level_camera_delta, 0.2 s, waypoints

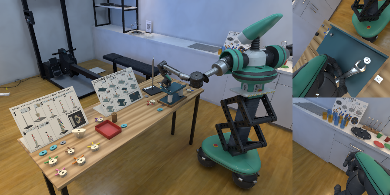R 1025 771 2127, -29 94 19, 54 -1 84, 34, tips 16 13 110, 15 80 110, 6 44 74, -10 40 66, -21 39 60. L 166 816 1611, -31 95 -10, -80 -31 -51, 2, tips 18 -34 107, 19 -56 108, 7 -45 63, -10 -43 56, -22 -41 51. Base. Camera 940, 0 49 87, 100 -1 0

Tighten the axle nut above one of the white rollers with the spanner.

R499500500500500500501t500500500i500500500m500500500r500500499l500500499 L499499498501498500498t501491495i500504499m500500501r500500500l501500501 B500500500
